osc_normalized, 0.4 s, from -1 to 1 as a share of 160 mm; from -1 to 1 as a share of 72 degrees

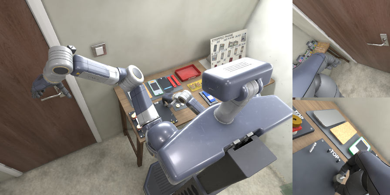R 445 -83 886, 1 0 -100, 97 26 1, 6, tips 16 32 124, 16 61 125, 7 45 63, -10 42 56, -22 42 51. L 423 528 1367, 0 0 -100, -59 -80 0, 96, tips 15 12 123, 21 -106 124, 4 -106 125, -13 -107 122, -28 -104 102. Base. Camera -111 399 1919, 52 -29 -80, -44 -90 4

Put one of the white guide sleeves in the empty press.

[0.000, 0.000, 0.000, 0.000, 0.000, 0.000, 0.80, -0.001, -0.061, 0.012, -0.006, 0.058, 0.013, 0.000, 0.000, 0.000, 0.000, 0.000, 0.000, 0.000, 0.000, 0.000, 0.000, 0.000, 0.000, 0.000, 0.000, 0.000, -1.00, 0.000, 0.000, 0.000, 0.000, 0.000, 0.000, 0.000, 0.000, 0.000, 0.000, 0.000, 0.000, 0.000, 0.000, 0.000, 0.000, 0.000, 0.000]
